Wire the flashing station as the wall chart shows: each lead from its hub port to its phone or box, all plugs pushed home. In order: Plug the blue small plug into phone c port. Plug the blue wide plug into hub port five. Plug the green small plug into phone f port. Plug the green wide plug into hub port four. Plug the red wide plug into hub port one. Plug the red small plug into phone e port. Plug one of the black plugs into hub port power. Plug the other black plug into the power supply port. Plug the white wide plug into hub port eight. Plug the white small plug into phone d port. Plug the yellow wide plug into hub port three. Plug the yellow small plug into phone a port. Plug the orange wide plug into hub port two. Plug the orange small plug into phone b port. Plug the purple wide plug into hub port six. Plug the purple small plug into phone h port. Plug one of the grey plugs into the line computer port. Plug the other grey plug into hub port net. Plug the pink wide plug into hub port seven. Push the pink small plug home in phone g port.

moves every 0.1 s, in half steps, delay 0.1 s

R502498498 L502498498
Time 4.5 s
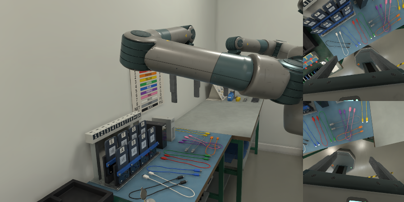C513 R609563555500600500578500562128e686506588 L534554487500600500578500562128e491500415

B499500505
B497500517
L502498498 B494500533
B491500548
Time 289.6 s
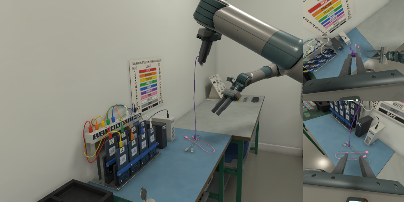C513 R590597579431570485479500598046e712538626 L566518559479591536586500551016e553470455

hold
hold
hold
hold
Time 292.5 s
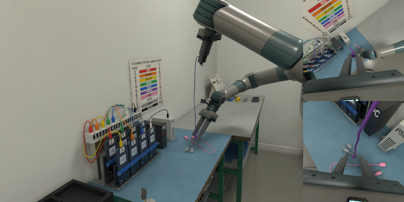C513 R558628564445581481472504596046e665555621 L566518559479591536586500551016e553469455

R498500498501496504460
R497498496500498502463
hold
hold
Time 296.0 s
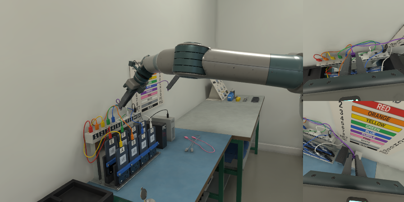C513 R521557589439577520530500595012e638520612 L457567523442574533549500587016e530510421

R502514500 L493536505
L496518503
L502506500
hold
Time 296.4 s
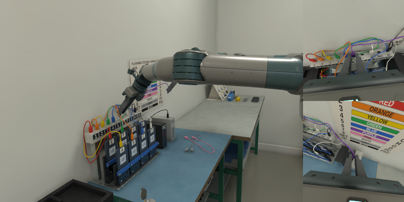C513 R521560589439577519530500595012e638522613 L455575524442574533550500587016e529515424

hold
hold
L502498500
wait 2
R504498499 L502496502
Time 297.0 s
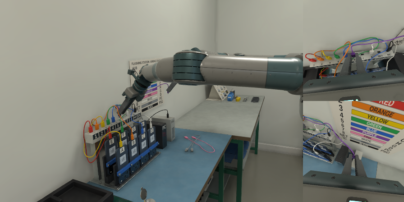C513 R521561589439577519530500595012e638522613 L455575524442574533550500587016e529515424

hold
L502496502
hold
hold
hold
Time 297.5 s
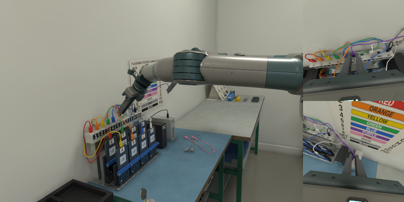C513 R521561589439577519530500595012e638522613 L455575525442574533550500587016e529515424

hold
L493504505
L483512511500498500500
L483518511
L491520505
L502514500
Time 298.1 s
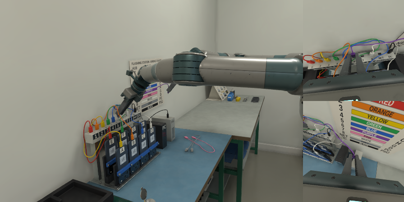C513 R521561589439577519530500595012e638522613 L453577526442574533549500587016e529516427

L510504496
L515498496
L519496495
L517498495
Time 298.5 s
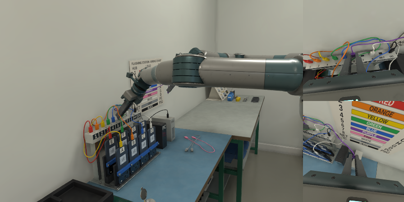C513 R521561589439577519530500595012e638522613 L453579526441574533549500587016e529517427

L512498496
L500498498
L490498500
L488498500
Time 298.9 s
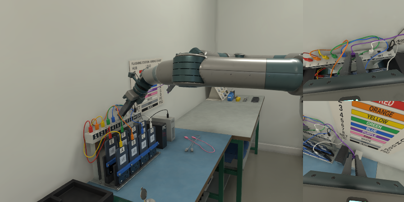C513 R521561589439577519530500595012e638522613 L454579526441574533549500587016e529517426

hold
L496498501
L496500503
L496504503
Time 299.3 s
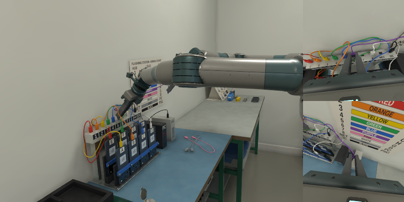C513 R521561589439577519530500595012e638522613 L453579526442574533549500587016e529517427

L500508500
L500514500500500502500
L502516498503500504500
L502522498503500506500
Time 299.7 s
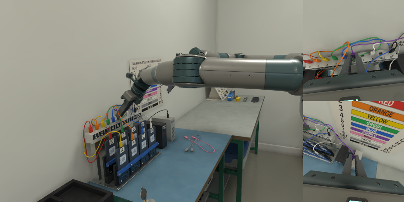C513 R521560589439577519530500595012e638522613 L453579526441574533549500587016e529518427

R500500500 L502528498503500506500
L502528500
L502528500502500502500
L502526500500502500500
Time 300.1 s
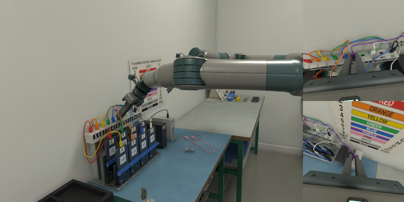C513 R521560589439577519530500595012e638522613 L453580526438570535548500587016e529519425

hold
hold
hold
L504514499
L504508499
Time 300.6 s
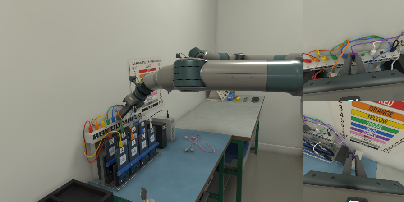C513 R521560589439577519530500595012e638523613 L453581526437569535549500587016e529520425

L504502497
L504498499
L504496499
L504494499
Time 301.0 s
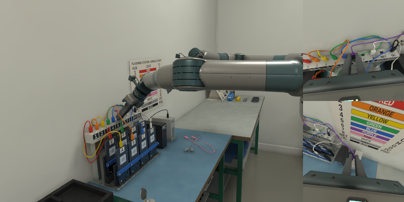C513 R521561589439577519530500595012e638522613 L453581526438570535549500587016e529520425

hold
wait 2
L504496499500500500511
hold
hold
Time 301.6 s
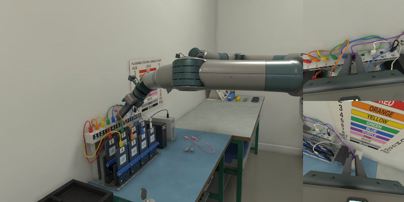C513 R521561589439577519530500595012e638522613 L453581526438570535549500587016e529519425

L505496495
L509490493
L518474487
L530458483
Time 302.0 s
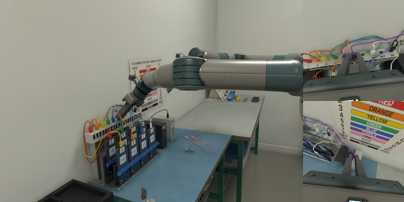C513 R521561589439577519530500595012e638522613 L453580526438570535549500587027e529519424

R501498494 L535438478
R496498488 L538428474
R481502467500504498500 L542426461497500494500
R461506443499506496500 L545434440494500487500
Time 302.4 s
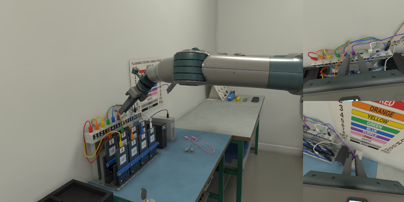C513 R521561589439577519530500595012e638522613 L458572522438570535549500587027e529513419

R438510413499508494500 L555452412489500479500e510450438
R422512391499510492500 L564472389484500472500
R414512376497512492500 L573486371481500469500
R413512372497512492500 L578492366481500467500
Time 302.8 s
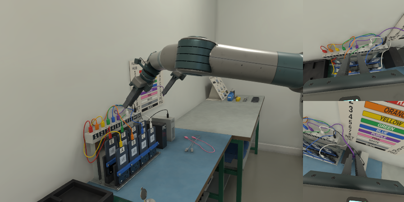C513 R511563576443579521534500594012e624521602 L467563509445578531549500587027e531505407

R411512372497512494500 L580494364480500465500
R414514376497510494500 L582494364480500465500
R422520389497510494500 L582494364480500465500
R433528405497508496500 L582492366480500465500
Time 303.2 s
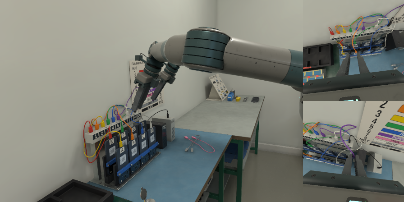C513 R495565554449583523541500591012e604520580 L480562486461590522549500587027e534502391

R450544437498506498500 L579492370481500467500e524494433
R466560467 L573492381481500469500e523494442
R483568493 L560494408484500474500e520494456
R490570504 L543494437489500481500e512500472
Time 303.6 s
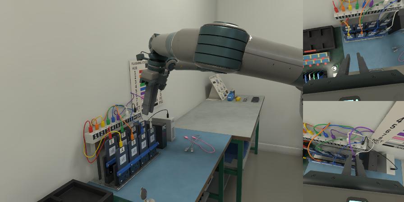C513 R485573540452584524545499589012e595522562 L493561463479597512549500587027e539501377

R495556505 L525496466492500489500
R498540502 L514498484
R502520502
L504498497
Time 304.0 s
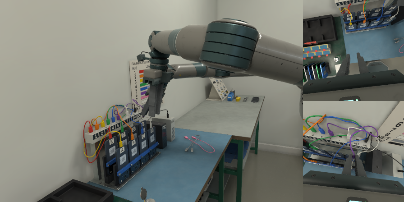C513 R483584541452584524545500590012e594529560 L499560455487599507549500587027e541501372

hold
hold
hold
hold
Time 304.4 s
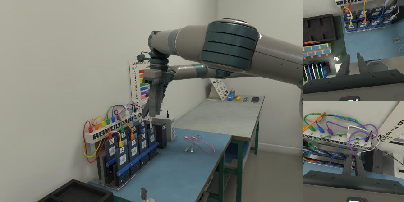C513 R483585541452584524544500590012e594529561 L499560455487599507549500587027e541501372

hold
hold
R505496503
hold
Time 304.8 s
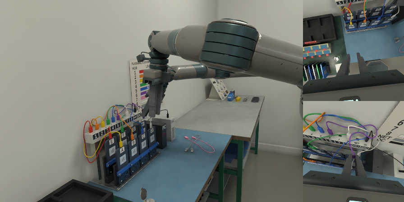C513 R483585541452584524545500590012e594529561 L499560455488599507549500587027e541501372

hold
R502498502
hold
hold
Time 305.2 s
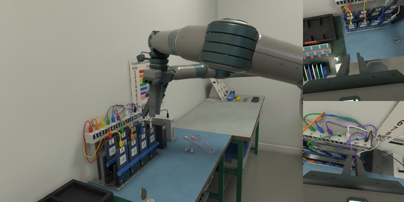C513 R483584541452584524545500590012e594529561 L499560455487599507549500587027e541501372

R500504500498502498500
R496510503
R492514503
R491514505
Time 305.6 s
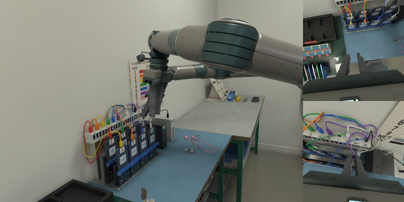C513 R483585541453585524545500589012e594529559 L499560455487599507549500587027e541501372

R493512507
R495508507
R497504505
R498504502
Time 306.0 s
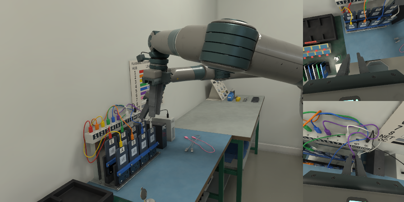C513 R481588542453585524545500589012e593531557 L499560455487599507549500587027e541501372

R498506502
R498510502
R500514502500500502500
R500516502503500504500
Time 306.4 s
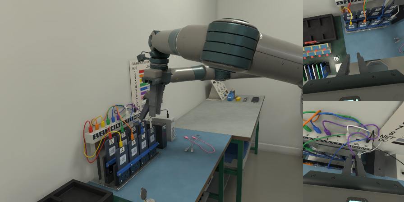C513 R480588542453585524545500589012e592531556 L499560455487599507549500587027e541501372

R502520502503500506500
R502524502503500506500
R502524502503500506500
R502524502503500504500
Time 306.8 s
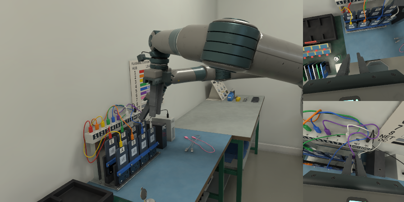C513 R481589542450583525545500589012e593532558 L499560455487599507549500587027e541501372

R502520502
hold
hold
R502514502
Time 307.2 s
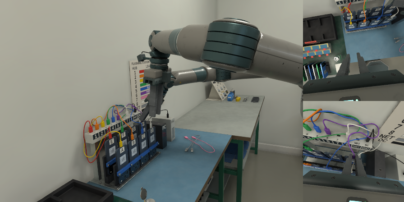C513 R481590542448581527545500589012e594533559 L499560455487599507549500587027e541501373

R504508499
R504502499
R504498499
R504496499
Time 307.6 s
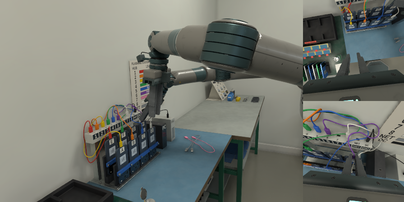C513 R481590542449582527545500589012e594532559 L499560455488599507549500587027e541501373

R504494499
hold
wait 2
L509508509503502506519
R504496499500500502511 L517524520508502511500
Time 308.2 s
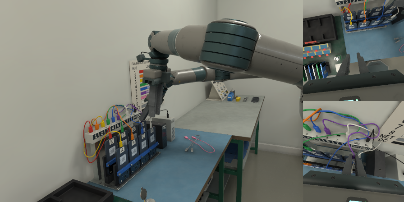C513 R481590542449582526545500589012e593532559 L499560455488599507549500587027e541501372

L528548538514506522500
L539568555519508529500
R506496499 L545582566522510535500
R510488498 L547582568524510537500
